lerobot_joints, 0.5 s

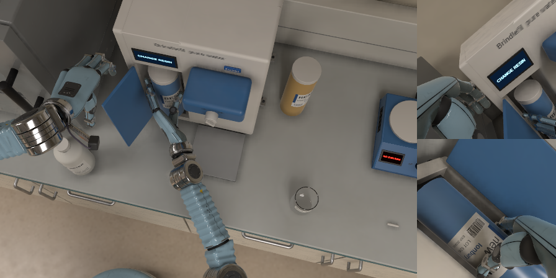R joints 48 51 -35 94 15 -17 -44, 738 -153 209, 93 -38 3, 38 93 -4, 75, tips 20 88 122, 27 182 113, 7 178 126, -12 179 117, -38 171 85. L joints 114 39 -54 79 65 -98 60, 600 -17 429, 0 0 -100, -100 0 0, 108, tips 16 -23 126, 25 -155 127, 6 -155 127, -11 -156 122, -28 -156 103. Torso joints 387. Camera 265 -370 1337, 30 9 -95, 23 -97 -2
{"right_j1.pos": 47.8, "right_j2.pos": 50.7, "right_j3.pos": -35.1, "right_j4.pos": 93.6, "right_j5.pos": 15.4, "right_j6.pos": -17.2, "right_j7.pos": -44.2, "right_grip.pos": 70, "right_thumb_x.pos": 20.4, "right_thumb_y.pos": 88.2, "right_thumb_z.pos": 121.8, "right_index_x.pos": 27.0, "right_index_y.pos": 181.7, "right_index_z.pos": 113.5, "right_middle_x.pos": 7.1, "right_middle_y.pos": 178.2, "right_middle_z.pos": 126.5, "right_ring_x.pos": -12.0, "right_ring_y.pos": 178.5, "right_ring_z.pos": 116.7, "right_little_x.pos": -37.7, "right_little_y.pos": 171.4, "right_little_z.pos": 85.2, "left_j1.pos": 114.5, "left_j2.pos": 39.0, "left_j3.pos": -54.3, "left_j4.pos": 79.3, "left_j5.pos": 64.6, "left_j6.pos": -98.0, "left_j7.pos": 59.5, "left_grip.pos": 100, "left_thumb_x.pos": 16.1, "left_thumb_y.pos": -22.7, "left_thumb_z.pos": 126.3, "left_index_x.pos": 24.9, "left_index_y.pos": -155.2, "left_index_z.pos": 127.3, "left_middle_x.pos": 6.5, "left_middle_y.pos": -155.1, "left_middle_z.pos": 127.3, "left_ring_x.pos": -11.4, "left_ring_y.pos": -155.9, "left_ring_z.pos": 122.4, "left_little_x.pos": -27.9, "left_little_y.pos": -155.8, "left_little_z.pos": 103.1, "t1.pos": 387.4}

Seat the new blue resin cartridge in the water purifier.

{"right_j1.pos": 49.8, "right_j2.pos": 49.9, "right_j3.pos": -36.2, "right_j4.pos": 90.0, "right_j5.pos": 16.1, "right_j6.pos": -15.1, "right_j7.pos": -44.2, "right_grip.pos": 56, "right_thumb_x.pos": 20.8, "right_thumb_y.pos": 104.6, "right_thumb_z.pos": 114.1, "right_index_x.pos": 26.3, "right_index_y.pos": 174.6, "right_index_z.pos": 119.5, "right_middle_x.pos": 6.9, "right_middle_y.pos": 172.9, "right_middle_z.pos": 129.7, "right_ring_x.pos": -11.2, "right_ring_y.pos": 172.5, "right_ring_z.pos": 121.4, "right_little_x.pos": -38.0, "right_little_y.pos": 173.0, "right_little_z.pos": 82.4, "left_j1.pos": 114.4, "left_j2.pos": 39.1, "left_j3.pos": -54.2, "left_j4.pos": 79.5, "left_j5.pos": 64.7, "left_j6.pos": -98.1, "left_j7.pos": 59.7, "left_grip.pos": 100, "left_thumb_x.pos": 16.1, "left_thumb_y.pos": -22.7, "left_thumb_z.pos": 126.3, "left_index_x.pos": 24.9, "left_index_y.pos": -155.2, "left_index_z.pos": 127.3, "left_middle_x.pos": 6.5, "left_middle_y.pos": -155.1, "left_middle_z.pos": 127.3, "left_ring_x.pos": -11.4, "left_ring_y.pos": -155.9, "left_ring_z.pos": 122.4, "left_little_x.pos": -27.9, "left_little_y.pos": -155.8, "left_little_z.pos": 103.1, "t1.pos": 387.7}
